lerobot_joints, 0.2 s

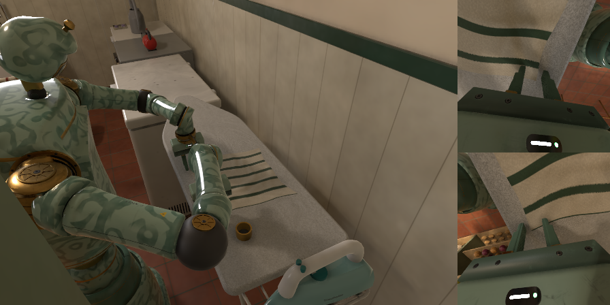R joints 89 43 -96 118 106 -99 19, 418 -166 895, 4 -1 -100, 100 -4 4, 34. L joints 69 27 -73 111 109 -126 29, 424 83 894, 4 -1 -100, -100 5 -4, 34. Torso joints 311. Camera 260 -738 1561, 28 75 -60, 92 -39 -5
{"right_j1.pos": 88.8, "right_j2.pos": 43.3, "right_j3.pos": -95.9, "right_j4.pos": 118.4, "right_j5.pos": 106.3, "right_j6.pos": -99.0, "right_j7.pos": 19.1, "right_grip.pos": 31, "left_j1.pos": 68.8, "left_j2.pos": 26.6, "left_j3.pos": -72.6, "left_j4.pos": 111.0, "left_j5.pos": 108.6, "left_j6.pos": -126.0, "left_j7.pos": 28.7, "left_grip.pos": 31, "t1.pos": 310.7}

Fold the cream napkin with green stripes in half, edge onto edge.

{"right_j1.pos": 88.5, "right_j2.pos": 43.2, "right_j3.pos": -96.0, "right_j4.pos": 118.2, "right_j5.pos": 105.8, "right_j6.pos": -98.7, "right_j7.pos": 19.1, "right_grip.pos": 31, "left_j1.pos": 68.4, "left_j2.pos": 26.6, "left_j3.pos": -72.5, "left_j4.pos": 110.7, "left_j5.pos": 108.0, "left_j6.pos": -125.7, "left_j7.pos": 28.3, "left_grip.pos": 31, "t1.pos": 310.8}
